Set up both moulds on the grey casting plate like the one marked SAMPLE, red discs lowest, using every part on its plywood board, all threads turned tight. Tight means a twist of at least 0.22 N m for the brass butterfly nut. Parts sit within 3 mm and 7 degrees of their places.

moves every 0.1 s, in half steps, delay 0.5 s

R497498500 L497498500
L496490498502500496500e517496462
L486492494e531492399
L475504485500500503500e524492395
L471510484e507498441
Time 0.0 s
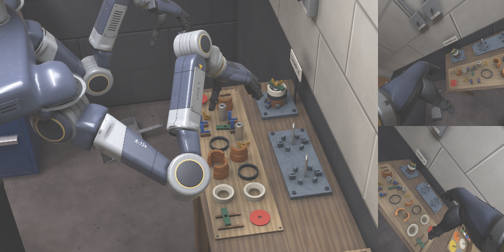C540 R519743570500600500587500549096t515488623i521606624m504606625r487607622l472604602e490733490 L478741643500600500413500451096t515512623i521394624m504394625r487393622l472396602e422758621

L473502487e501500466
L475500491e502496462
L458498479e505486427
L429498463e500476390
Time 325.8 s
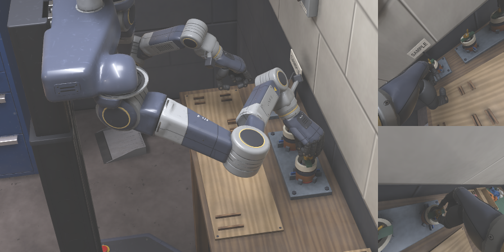C540 R571797575501600501590499457008t510531623i516564625m507544572r491541564l479539558e522739511 L523792644500600499401500484012t518472606i518434608m506457574r490460566l479461559e442779682

R425488447500556503500t500500501i500498499e492510491
R418494440499564501500e492516494
R418498440499562501500t500501500e490522498
R432500451497552503500e492524500
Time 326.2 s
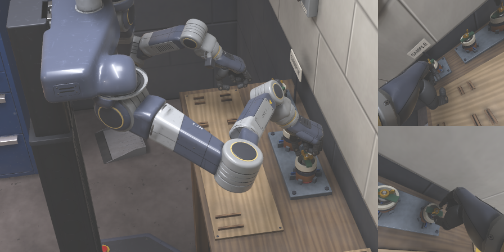C540 R569793573501600501599499489018t515525624i515570626m506544574r490540566l479539559e518735500 L523792644500600500401500484012t518472606i518434608m506457574r490460566l479461559e442779682

R449500463497540503500e497510500
R472500479499524501500e501498501
R490500493
hold
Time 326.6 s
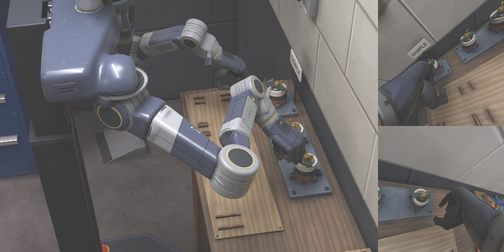C540 R552792561501600501586500449017t515524625i515568625m507544575r490540566l479539559e515739497 L523792644500600500401500484012t518472606i518434608m506457574r490460566l479461559e442779682

hold
hold
hold
hold
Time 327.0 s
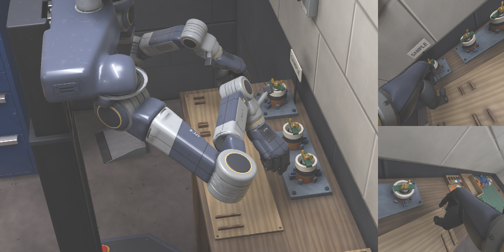C540 R545792556500600500574500433016t515525624i515568625m507544575r490540566l479539559e514740497 L523792644500600500401500484012t518472606i518434608m506457574r490460566l479461559e442779682

hold
hold
hold
hold
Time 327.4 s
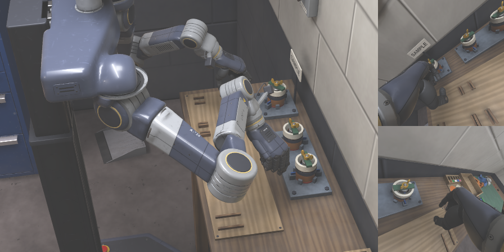C540 R545792556500600500574500433016t515525624i515568625m507544575r490540566l479539559e514740497 L523792644500600500401500484012t518472606i518434608m506457574r490460566l479461559e442779682

hold
hold
hold
hold
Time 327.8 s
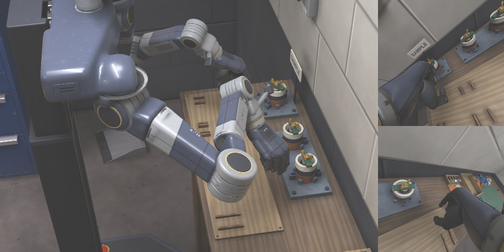C540 R545792556500600500574500433016t515525624i515568625m507544575r490540566l479539559e514740497 L523792644500600500401500484012t518472606i518434608m506457574r490460566l479461559e442779682

done
